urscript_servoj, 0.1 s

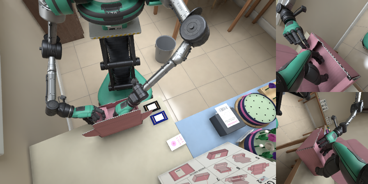R joints 14 26 -8 86 86 -76 -115, 475 -159 827, 44 37 -82, -28 92 26, 49, tips 15 15 124, 24 81 126, 6 77 125, -10 40 67, -21 39 59. L joints 90 19 -129 87 90 -13 -26, 456 -19 781, 23 5 -97, -3 100 5, 42, tips 15 -19 124, 24 -76 125, 6 -75 125, -10 -40 66, -22 -39 59. Torso joints 310. Base. Camera 715 7 1605, -43 8 -90, 17 99 1
servoj([0.2408, 0.4551, -0.1482, 1.4978, 1.4923, -1.3242, -2.0019]) # right
rq_move(124) # right
set_thumb([0.015, 0.015, 0.124]) # right
set_index([0.024, 0.081, 0.126]) # right
set_middle([0.006, 0.077, 0.125]) # right
set_ring([-0.010, 0.040, 0.067]) # right
set_little([-0.021, 0.039, 0.059]) # right
servoj([1.5626, 0.3378, -2.2565, 1.5114, 1.5695, -0.2256, -0.4489]) # left
rq_move(144) # left
set_thumb([0.015, -0.019, 0.124]) # left
set_index([0.024, -0.076, 0.125]) # left
set_middle([0.006, -0.075, 0.125]) # left
set_ring([-0.010, -0.040, 0.066]) # left
set_little([-0.022, -0.039, 0.059]) # left
set_torso([0.310])
set_base([0.000, 0.000, 0.0000])

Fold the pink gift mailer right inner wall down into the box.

servoj([0.2426, 0.4536, -0.1579, 1.5055, 1.4760, -1.3169, -1.9912]) # right
rq_move(137) # right
set_thumb([0.015, 0.019, 0.124]) # right
set_index([0.024, 0.083, 0.126]) # right
set_middle([0.006, 0.072, 0.125]) # right
set_ring([-0.010, 0.039, 0.066]) # right
servoj([1.5526, 0.3198, -2.2652, 1.4913, 1.5637, -0.2345, -0.4420]) # left
rq_move(129) # left
set_index([0.027, -0.086, 0.126]) # left
set_little([-0.021, -0.039, 0.060]) # left
set_base([0.000, 0.000, 0.0005])
